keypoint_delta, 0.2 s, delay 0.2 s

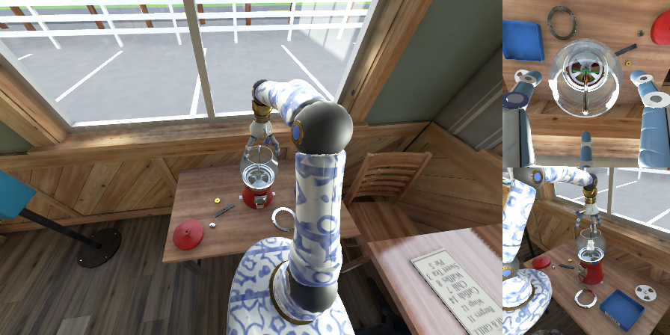R 37 497 545, -1 100 0, -95 -1 32, 142, tips 0 -80 147, 69 40 147, -69 40 147. Base. Head -7 49. Camera 882, 0 75 66, 100 0 0

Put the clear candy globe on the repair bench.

R501507501495500501504500498t500500500i500500500m500499500 B500500500
